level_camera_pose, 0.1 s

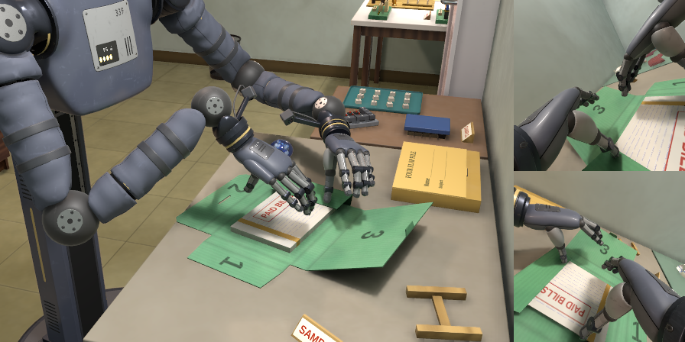R 45 561 1001, 14 98 17, 88 -4 -48, 96, tips 15 -21 117, 21 112 119, 4 117 117, -13 118 115, -28 112 97. L 164 570 1028, -4 80 -59, -25 57 78, 96, tips 18 10 124, 21 -106 124, 4 -106 125, -12 -107 122, -28 -103 103. Base. Camera 1392, 0 45 89, 100 0 0
R511640500514598517588496452096t500500500i500500500m500500500r500500500l500500500 L541642507496580441475557578096t500500500i500500500m500500500r500500500l500500500 B500500500

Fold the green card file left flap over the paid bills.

R511638493520597517593487465096t500497499i500497504m500492507r500490506l499494504 L541645507496580439475558578096t495507497r500500499l500499499
